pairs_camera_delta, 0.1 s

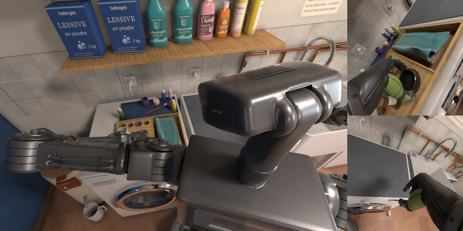R 552 46 722, -12 66 74, 25 -71 66, 13, tips 15 27 125, 15 67 126, 6 44 74, -9 40 66, -21 39 60. L -164 170 869, 1 67 74, -33 70 -63, 79, tips 15 0 125, 24 -94 125, 7 -94 126, -10 -41 65, -21 -40 59. Base. Camera 788, -5 -70 -72

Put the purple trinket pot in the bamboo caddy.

R: position x=+0 y=+0 z=+0 grip=-1 thumb thumb_x=+0 thumb_y=+0 thumb_z=+0 index index_x=+0 index_y=+0 index_z=+0 middle middle_x=+0 middle_y=+0 middle_z=+0 ring ring_x=+0 ring_y=+0 ring_z=+0 little little_x=+1 little_y=+0 little_z=-1 | L: position x=+0 y=-10 z=-10 rotation rx=+0.0 ry=-0.3 rz=-0.4 grip=+1 thumb thumb_x=+0 thumb_y=+0 thumb_z=+0 index index_x=+0 index_y=+0 index_z=+0 middle middle_x=+0 middle_y=+0 middle_z=+0 ring ring_x=+0 ring_y=+1 ring_z=+0 little little_x=+0 little_y=+1 little_z=+1 | base forward=+0 left=+0 turn_left=+0.0
